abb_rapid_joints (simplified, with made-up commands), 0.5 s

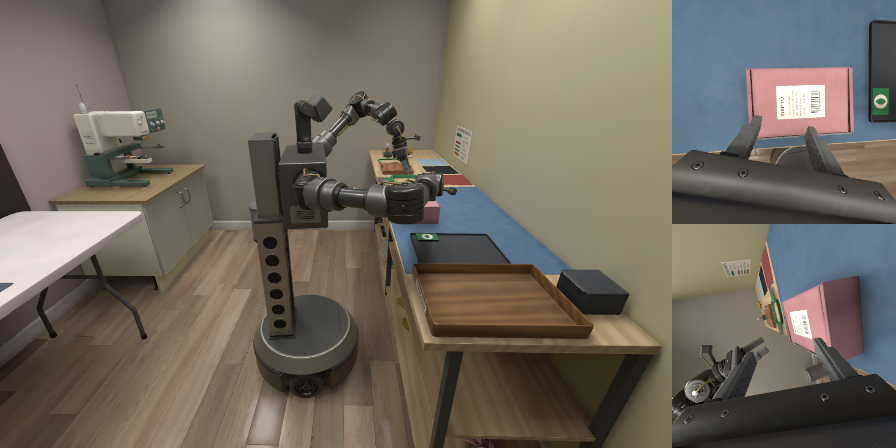R joints 103 50 -101 114 -14 14 -1, 548 -83 192, 22 91 -34, -3 -34 -94, 80. L joints 133 25 -110 111 -66 18 -23, 532 146 203, 32 -13 -94, -35 -94 1, 60. Torso joints 588. Base. Camera 100 -1305 615, 5 90 -42, 100 -6 -2
T_ROB_R: MoveAbsJ [102.7,49.8,-101.5,113.6,-14.0,14.4,-0.9], v10, fine, tool0;
T_ROB_R: g_MoveTo 80.1;
T_ROB_L: MoveAbsJ [133.3,25.5,-109.6,111.1,-66.5,17.8,-22.5], v10, fine, tool0;
T_ROB_L: g_MoveTo 60.2;
Set_torso [587.8];
Set_base [0.0,0.0,0.0];

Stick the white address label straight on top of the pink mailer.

T_ROB_L: MoveAbsJ [133.7,25.6,-110.1,111.3,-66.2,18.1,-22.5], v10, fine, tool0;
